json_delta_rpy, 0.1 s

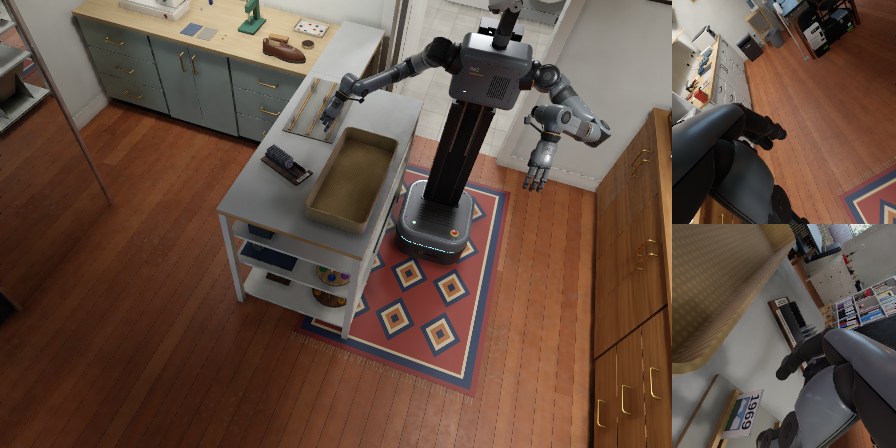R 240 -647 89, 1 -35 -94, 99 -15 7, 35, tips 17 11 124, 27 81 125, 6 43 74, -13 40 66. L 570 208 380, 0 0 -100, -100 0 0, 96, tips 17 13 122, 29 -106 123, 6 -107 125, -18 -107 121. Base. Camera 1910 -186 1583, -59 -13 -79, -29 96 6

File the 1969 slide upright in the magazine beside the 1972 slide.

{"right": {"position": {"x": -0.7, "y": 0.5, "z": -0.4}}}
